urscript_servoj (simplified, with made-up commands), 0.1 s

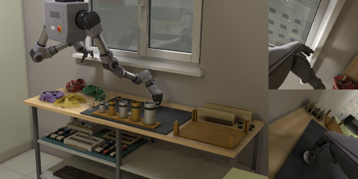R joints 23 -1 42 -42 -64 99, 519 -356 44, 0 0 -100, 18 -98 0, 4, tips 14 31 124, 21 57 125, 5 43 68, -11 40 60, -27 38 55. L joints -22 24 139 155 72 -163, 380 337 285, 21 55 -81, -94 -10 -31, 96, tips 15 12 123, 26 -105 124, 5 -106 125, -16 -106 122, -40 -102 103. Torso joints 646. Base. Camera -1422 -2331 970, 63 72 -28, 76 -65 1
right: servoj([0.3980, -0.0227, 0.7278, -0.7375, -1.1234, 1.7334])
right: rq_move(245)
right: set_thumb([0.014, 0.031, 0.124])
right: set_index([0.021, 0.057, 0.125])
right: set_middle([0.005, 0.043, 0.068])
right: set_ring([-0.011, 0.040, 0.060])
right: set_little([-0.027, 0.038, 0.055])
left: servoj([-0.3820, 0.4166, 2.4218, 2.7081, 1.2589, -2.8490])
left: rq_move(0)
left: set_thumb([0.015, 0.012, 0.123])
left: set_index([0.026, -0.105, 0.124])
left: set_middle([0.005, -0.106, 0.125])
left: set_ring([-0.016, -0.106, 0.122])
left: set_little([-0.040, -0.102, 0.103])
set_torso([0.646])
set_base([0.000, 0.000, 0.0000])

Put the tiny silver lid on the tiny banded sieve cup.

right: servoj([0.3726, -0.0261, 0.8309, -0.7188, -1.1833, 1.6783])
right: rq_move(255)
right: set_thumb([0.017, 0.044, 0.120])
right: set_index([0.020, 0.044, 0.120])
right: set_middle([0.005, 0.043, 0.066])
right: set_ring([-0.011, 0.041, 0.057])
right: set_little([-0.027, 0.038, 0.053])
